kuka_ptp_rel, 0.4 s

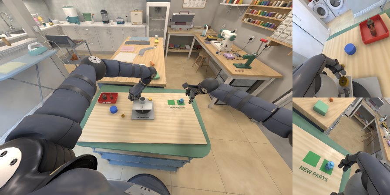R joints 81 25 -90 79 -124 58 -132, 667 -67 163, 0 0 -100, 97 26 0, 59, tips 14 9 124, 24 84 126, 6 83 125, -10 40 66, -21 39 59. L joints 94 27 -119 68 99 -103 172, 552 286 135, 0 1 -100, 70 -72 0, 28, tips 15 -26 124, 24 -69 125, 6 -68 125, -10 -40 66, -21 -39 59. Torso joints 794. Base. Head 22 46. Camera 125 30 646, 65 26 -72, 38 -93 0

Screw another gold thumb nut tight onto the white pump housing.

R: PTP_REL {A1 0.08, A2 0.03, A3 0.05, A4 0.03, A5 0.09, A6 0.08, A7 -0.06}
R: GRIP(58.9)
L: PTP_REL {A1 0.98, A2 -0.54, A3 -2.15, A4 -0.76, A5 2.46, A6 1.21, A7 0.38}
L: GRIP(27.7)
SET_torso({t1 -1.0})
